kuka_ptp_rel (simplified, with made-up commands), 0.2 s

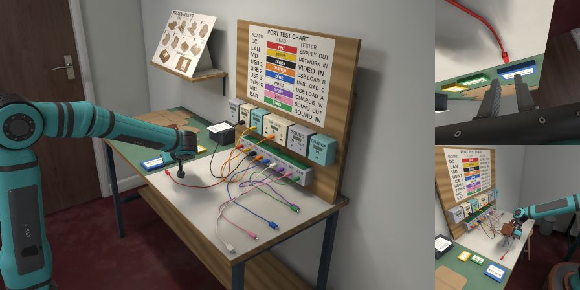R joints 1 2 117 54 63 -105, 665 153 76, 16 72 -68, -98 21 0, 23. Base. Camera -30 -951 781, 58 68 -44, 76 -65 -1

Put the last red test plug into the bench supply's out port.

PTP_REL {A1 -1.51, A2 1.39, A3 0.56, A4 0.56, A5 -1.81, A6 -0.77}
